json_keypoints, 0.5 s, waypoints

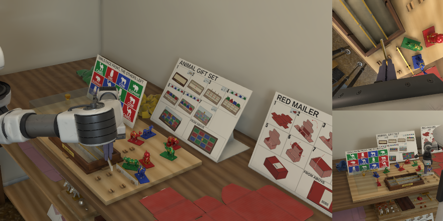R 606 -30 90, -1 -1 -100, 94 -34 0, 2. Base. Camera -77 -1132 913, 58 68 -44, 78 -62 5
{"arm": {"points": [606.7, -28.2, 209.8, 595.5, -25.9, 89.8, 616.1, -33.4, 89.7]}, "base": [0.0, 0.0, 0.000]}

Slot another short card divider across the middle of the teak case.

{"arm": {"points": [617.2, 97.1, 209.8, 609.1, 105.0, 89.9, 616.7, 86.4, 89.8]}}
